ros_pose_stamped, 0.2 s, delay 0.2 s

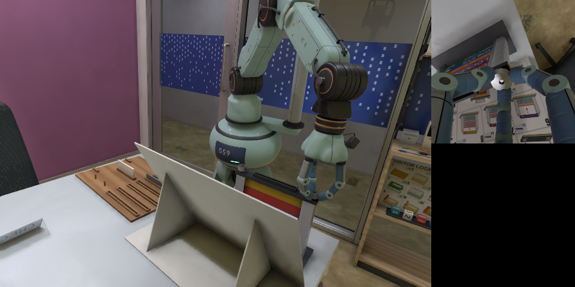R 417 403 197, 0 0 -100, 89 45 0, 17, tips 0 -19 145, 14 8 146, -12 9 146. Base. Camera 994 461 491, -82 -47 -34, -52 85 7
pose: {position: {x: 0.4174, y: 0.4030, z: 0.1972}, orientation: {x: 0.525, y: 0.851, z: 0.001, w: 0.001}}
gripper: {position: 0.0173}
thumb: {thumb_x: 0.0000, thumb_y: -0.0191, thumb_z: 0.1455}
index: {index_x: 0.0138, index_y: 0.0083, index_z: 0.1461}
middle: {middle_x: -0.0120, middle_y: 0.0087, middle_z: 0.1460}
base: {forward: 0.0000, left: 0.0000, turn_left: 0.000}

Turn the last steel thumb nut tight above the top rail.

pose: {position: {x: 0.4155, y: 0.4026, z: 0.1982}, orientation: {x: 0.771, y: 0.637, z: 0.000, w: 0.000}}
gripper: {position: 0.0023}
thumb: {thumb_x: 0.0000, thumb_y: -0.0001, thumb_z: 0.1356}
index: {index_x: -0.0106, index_y: -0.0070, index_z: 0.1291}
middle: {middle_x: 0.0103, middle_y: -0.0102, middle_z: 0.1279}
base: {forward: 0.0000, left: 0.0001, turn_left: 0.000}
